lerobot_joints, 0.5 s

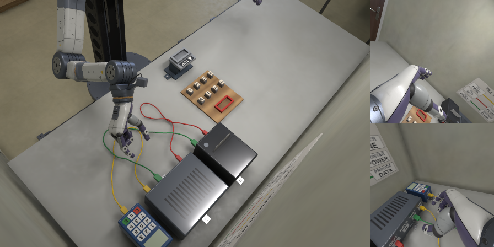R joints 27 33 0 103 1 -85 94, 640 -465 150, 68 11 -72, 15 -99 0, 38, tips 15 10 124, 15 83 125, 7 43 74, -10 40 66, -21 39 59. L joints 59 23 -36 131 14 -99 124, 559 67 378, 65 -69 -30, -72 -70 5, 96, tips 15 12 123, 21 -106 124, 4 -106 125, -13 -107 122, -28 -104 102. Torso joints 640. Camera 931 -726 978, -26 44 -86, 73 67 13
{"right_j1.pos": 27.5, "right_j2.pos": 33.5, "right_j3.pos": -0.2, "right_j4.pos": 102.6, "right_j5.pos": 1.0, "right_j6.pos": -85.1, "right_j7.pos": 93.8, "right_grip.pos": 39, "right_thumb_x.pos": 14.8, "right_thumb_y.pos": 10.4, "right_thumb_z.pos": 124.1, "right_index_x.pos": 15.0, "right_index_y.pos": 82.9, "right_index_z.pos": 125.3, "right_middle_x.pos": 6.6, "right_middle_y.pos": 43.1, "right_middle_z.pos": 74.3, "right_ring_x.pos": -9.8, "right_ring_y.pos": 39.9, "right_ring_z.pos": 66.1, "right_little_x.pos": -21.0, "right_little_y.pos": 39.5, "right_little_z.pos": 59.3, "left_j1.pos": 58.6, "left_j2.pos": 22.7, "left_j3.pos": -36.0, "left_j4.pos": 130.9, "left_j5.pos": 14.4, "left_j6.pos": -99.4, "left_j7.pos": 123.8, "left_grip.pos": 100, "left_thumb_x.pos": 15.0, "left_thumb_y.pos": 12.0, "left_thumb_z.pos": 123.1, "left_index_x.pos": 21.1, "left_index_y.pos": -105.6, "left_index_z.pos": 124.2, "left_middle_x.pos": 3.9, "left_middle_y.pos": -106.2, "left_middle_z.pos": 125.3, "left_ring_x.pos": -12.6, "left_ring_y.pos": -106.9, "left_ring_z.pos": 121.5, "left_little_x.pos": -28.2, "left_little_y.pos": -104.4, "left_little_z.pos": 102.2, "t1.pos": 640.0}

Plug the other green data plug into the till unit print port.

{"done": true}
